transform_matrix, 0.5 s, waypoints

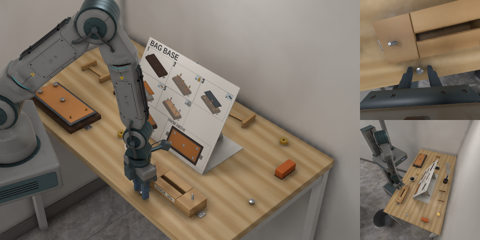R 387 -171 15, 0 -1 -100, 19 -98 1, 35. Base. Camera 1 -1284 1202, 33 72 -62, 91 -42 0
matrix: 0.983 0.185 0.000 0.387 0.185 -0.983 -0.005 -0.171 -0.001 0.005 -1.000 0.015; gripper: 0.035
base: 0.000 0.000 0.000

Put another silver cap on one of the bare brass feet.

matrix: 0.983 0.185 -0.001 0.387 0.185 -0.983 -0.005 -0.171 -0.002 0.005 -1.000 0.015; gripper: 0.000
